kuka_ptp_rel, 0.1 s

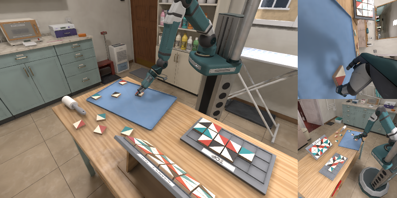R joints -20 41 126 -38 -51, 558 160 32, 51 -32 -80, 53 85 0, 38, tips 15 10 124, 15 83 126, 6 44 69. Torso joints 630. Base. Camera 615 986 554, -12 -81 -58, -99 15 -1

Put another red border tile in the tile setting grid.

PTP_REL {A1 0.26, A2 -0.94, A3 -0.62, A4 3.03, A5 3.04}
GRIP(41.0)
